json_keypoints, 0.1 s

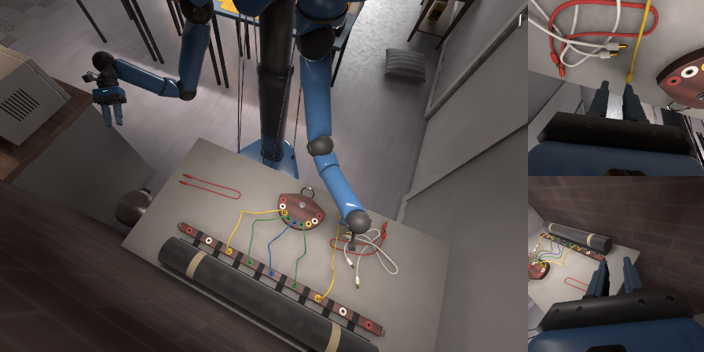R 513 -369 374, 74 52 -42, 57 -82 0, 27. L 398 578 101, -32 9 -94, 4 -99 -11, 27. Base. Camera 775 378 1080, -38 -20 -90, -43 90 -1
{"right": {"points": [424.3, -431.0, 424.7, 499.7, -349.1, 374.1, 526.9, -388.0, 374.0]}, "left": {"points": [436.5, 567.9, 214.1, 399.2, 554.9, 98.3, 397.1, 602.1, 103.5]}, "base": [0.0, 0.0, 0.000]}

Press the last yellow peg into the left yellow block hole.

{"right": {"points": [424.8, -431.0, 424.7, 500.2, -349.1, 374.1, 527.4, -387.9, 373.9]}, "left": {"points": [429.8, 558.8, 180.5, 386.2, 536.9, 68.3, 383.1, 584.2, 70.4]}, "base": [-0.1, 0.1, 0.000]}
